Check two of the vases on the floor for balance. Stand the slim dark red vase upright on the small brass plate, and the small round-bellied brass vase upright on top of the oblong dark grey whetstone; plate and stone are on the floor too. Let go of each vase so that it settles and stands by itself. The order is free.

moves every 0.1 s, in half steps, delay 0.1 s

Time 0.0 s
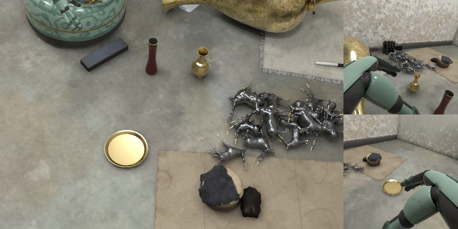C555 R445824570560580507511500401080t513490603i518589604m503590605e404752556 L514820648477562425406504533081t513510603i518411604m503411605e512747679

hold
R500502500 L500504502
R500512500e500512500 L500512502e500512500
R498522502e500524500 L500522500e500522500
R498532502e502534498 L500532500e500532498
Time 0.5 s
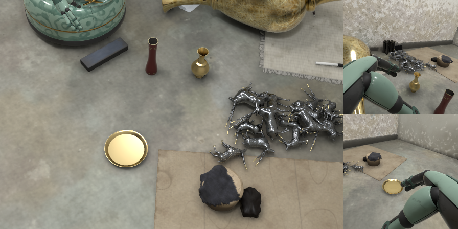C555 R445826570560580507511501401080t513490603i518589604m503590605e404753556 L514823648477562425406504533081t513510603i518411604m503411605e512748680

R500542500e502544498 L500542500e500542500
R500552500e498552502 L498550502e500552500
R500558502e492556506 L498558502e500558500
R500554502e494552506 L500556500e500554500
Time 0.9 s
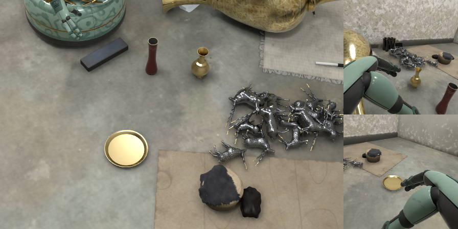C555 R445836570560580507511500401080t513490603i518589604m503590605e403762556 L514833648477562425406504533081t513510603i518411604m503411605e512757680

R500542500e500542500 L500544500e500542500
R498538500e502538498 L500538502e500538500
R500540502e502542498 L500540502e500540500
R500544502e500546500 L500544500e500544500
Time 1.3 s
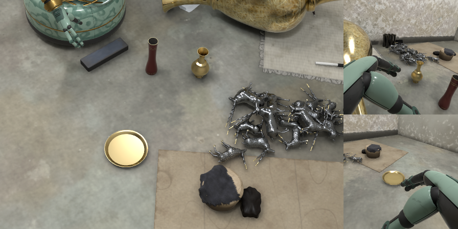C555 R445846570560580507511501401080t513490603i518589604m503590605e403773557 L514843648477562425406504533081t513510603i518411604m503411605e512768680

R500544500e500544500 L500544500e500544500
R498542500e502542498 L498542500e500542498
R498542500e502544498 L498542500e500544498
R500544500e502544500 L500544500e500544500
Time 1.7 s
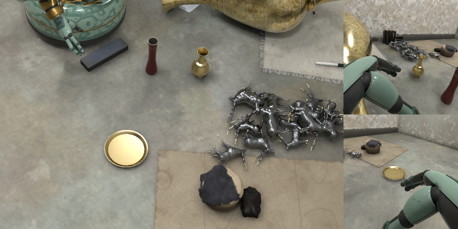C555 R445856570560580507511501401080t513490603i518589604m503590605e403783557 L514853648477562425406504533081t513510603i518411604m503411605e512778680

R500538500e500538500 L500538500e500538500
R500538502e498540500 L500540502e500540500
R500542502e502544500 L500542502e500542500
R500536500e502538498 L500536500e500536500
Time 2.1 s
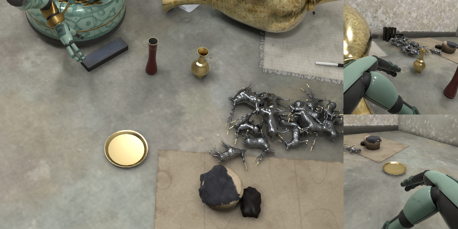C555 R445865570560580507511501401080t513490603i518589604m503590605e403792557 L514862648477562425406504533081t513510603i518411604m503411605e512787680

R500530500e506532494 L500530500e500530498
R500522500e512528491 L500522500e500524498
R500512500e506514496 L500512500
hold
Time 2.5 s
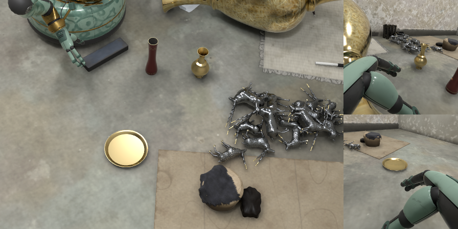C555 R445871570560580507511501401080t513490603i518589604m503590605e404799556 L514868648477562425406504532081t513510603i518411604m503411605e512794679

R500500500
hold
hold
R518500501500490496500t500504501i500495501m500495500
R540498500502480492500t500512501i500488501m500488500
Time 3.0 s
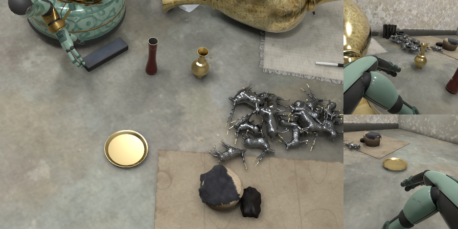C555 R445871570560580507511501401080t513490603i518589604m503590605e404799556 L514868648477562425406504533081t513510603i518411604m503411605e512794679

R558496497503474488500t500511501i500491501m500488500
R572494497503470486500t500505500i500496500m500495500
R586492500505472484500e585500468
R594488504507478482500t500507500i500495500m500498500e569502479
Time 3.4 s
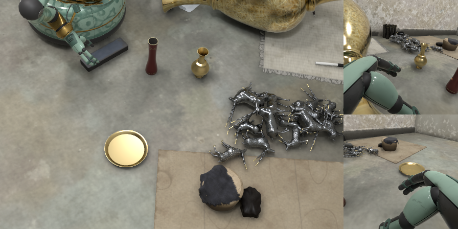C555 R457871570564574520529501404065t513500605i518579606m503578605e415799550 L514868648477562425406504533081t513510603i518411604m503411605e512794679

R594484506505488482500t500502500i500498500m500498500e496510504
R588482508505498482500t500508500i500496500m500497500e437532525
R579480512505506484500t500498500i500501500m500499500
R565484517503510486500
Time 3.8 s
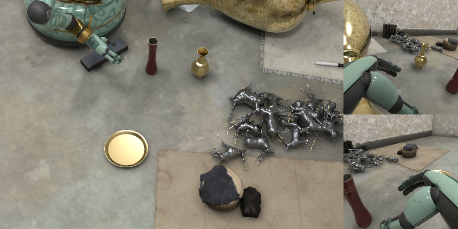C555 R478867571571564530539501408059t513504605i518576606m503577605e417802549 L514868648477562425406504533081t513510603i518411604m503411605e512794679

R551492516503510488500
R537500514504508490500
R518502509
hold
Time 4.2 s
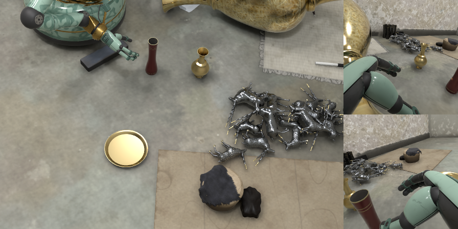C555 R490865574578557526532500405061t513502605i518576606m503576605e411816556 L514868648477562425406504533081t513510603i518411604m503411605e512794679

R500500502
hold
hold
R516510505t500503500i500497500m500496500
R533520510500502500500t500504500m500495500
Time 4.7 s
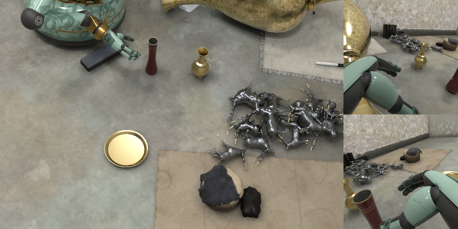C555 R492866575578556526532500405061t513502605i518576606m503576605e410817557 L514868648477562425406504533081t513510603i518411604m503411605e512794679

R543524516t500504500i500496500m500495500
R545526518t500504500i500497500m500495500
R543524516t500504500i500496500m500495500
R535520512t500504500i500496500m500495500
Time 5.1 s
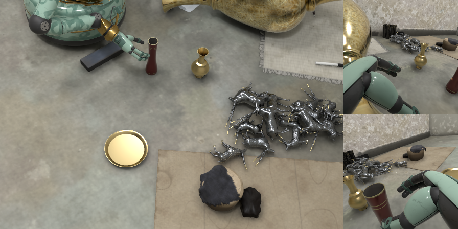C555 R501871578579556526531500405051t513507605i518572606m504570605e414829563 L514868648477562425406504533081t513510603i518411604m503411605e512794679

R526514509t500504500i500496500m500495500
R518510507t500504500i500496500m500495500
Rt500504500i500495500m500495500
R502500500t500504500i500495500m500495500
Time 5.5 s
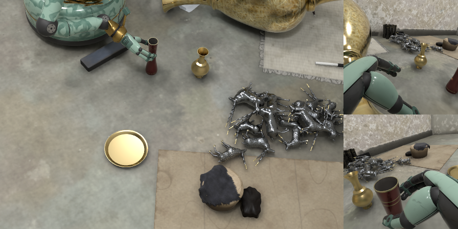C555 R507874580579556526531500405041t513511605i518567606m504563605e419835567 L514868648477562425406504533081t513510603i518411604m503411605e512794679

Rt500504500i500495500m500495500
Rt500504500i500494500m500495500
Rt500505500i500494500m500495500
Rt500505500i500494500m500495500
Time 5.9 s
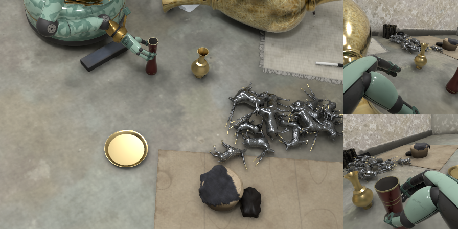C555 R507874580579556526531500405031t513515605i518560606m504557605e419835567 L514868648477562425406504533081t513510603i518411604m503411605e512794679

Rt500500499i500494500m500497500
Rt500504499i500497499m500499499
Rt501511498i500495498m500497498
Rt501518496i500492497m500496498
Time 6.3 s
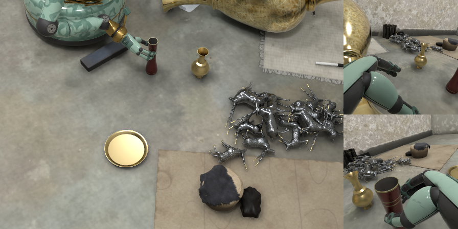C555 R507874580579556526531500405027t513516604i518556606m504555605e419835567 L514868648477562425406504533081t513510603i518411604m503411605e512794679

Rt502519496i500490497m500495498
Rm500494498
R500496500t501517496
R500480496500504500500
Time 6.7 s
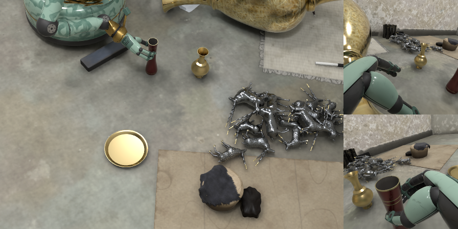C555 R507874580579556526531500405025t513518604i518556605m503555605e419835567 L514868648477562425406504533081t513510603i518411604m503411605e512794679

R499460488500508500500
R496448466500510500500
R493446440500514500500
R492456422500516500500
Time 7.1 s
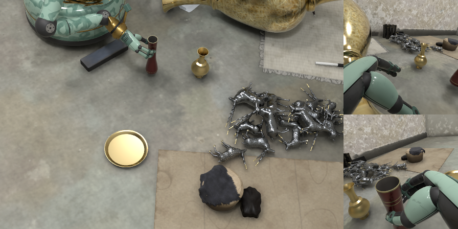C555 R506865574580557521525500403025t512518604i518556605m503556605e419831563 L514868648477562425406504533081t513510603i518411604m503411605e512794679

R490468410500518498500
R487478404498518498500
R487486402498518500500t503517496e497446474
R485492401500518500500e497454482
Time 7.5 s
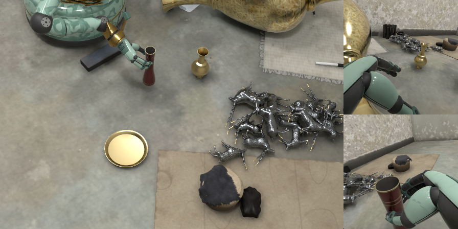C555 R504859554582556511513500401025t512518604i518556605m503556605e418818554 L514868648477562425406504533081t513510603i518411604m503411605e512794679

R481494401500518500500
R479496401498518500500
R477498403498518500500
R475500401498518500500
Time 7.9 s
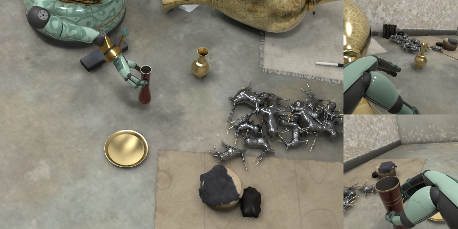C555 R501859532583556501501500400025t513518604i518556605m503556605e418808551 L514868648477562425406504533081t513510603i518411604m503411605e512794679

R473502401498516500500
R469504403500516500500
R466508406500516500500e502510502
R466512412498516500500
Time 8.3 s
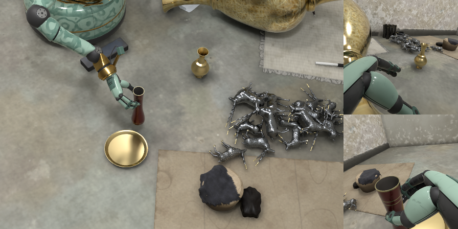C555 R495860510582556492490501401025t513518604i518556605m503556605e417806550 L514868648477562425406504533081t513510603i518411604m503411605e512794679

R466518420498514500500
R469524433498512500500
R472528451500512500500
R481530473
